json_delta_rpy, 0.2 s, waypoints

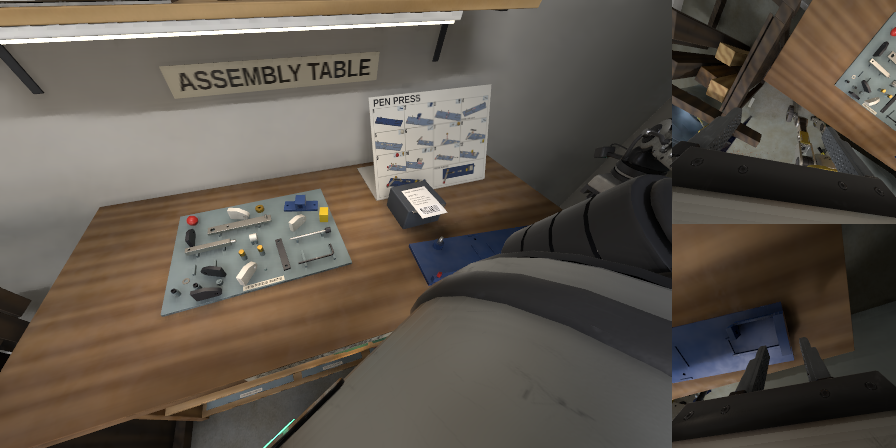R 26 -781 939, 0 0 -100, -46 -89 0, 42. L 436 363 1251, 0 0 -100, 0 -100 0, 110. Base. Head -38 48. Camera 102 -48 1348, 53 -41 -74, -62 -79 0

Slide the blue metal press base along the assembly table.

{"right": {"position": {"x": -1.0, "y": 2.0, "z": -8.0}, "rotation": {"roll": -0.1, "pitch": 0.0, "yaw": 0.1}}, "left": {"position": {"x": 0.1, "y": -0.2, "z": 0.0}}, "base": {"forward": -0.2, "left": 0.0, "turn_left": 0.0}}
